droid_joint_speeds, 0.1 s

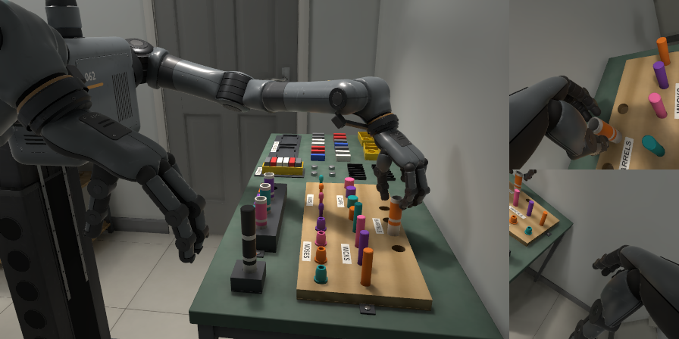R joints -15 56 43 135 69 -95 16, 407 -450 213, 0 0 -100, 100 0 0, 96, tips 17 -13 122, 29 106 123, 6 107 125, -18 107 121. L joints 71 15 -48 51 62 -59 -4, 743 -36 82, 0 0 -100, -71 71 0, 33, tips 17 -22 124, 26 -70 124, 6 -72 125, -13 -40 66. Torso joints 653. Base. Camera 589 -787 412, -17 92 -34, 99 17 -3

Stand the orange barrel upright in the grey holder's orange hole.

[0.00, 0.00, 0.00, 0.00, 0.00, 0.00, 0.00, 0.00, 0.000, 0.000, 0.000, 0.000, 0.000, 0.000, 0.000, 0.000, 0.000, 0.000, 0.000, 0.000, -0.02, -0.03, -0.01, -0.05, -0.01, 0.04, -0.03, 0.74, 0.001, -0.021, 0.000, 0.002, 0.014, 0.000, 0.000, 0.028, 0.000, 0.000, 0.000, 0.000, 0.000, 0.000, 0.000, 0.00]
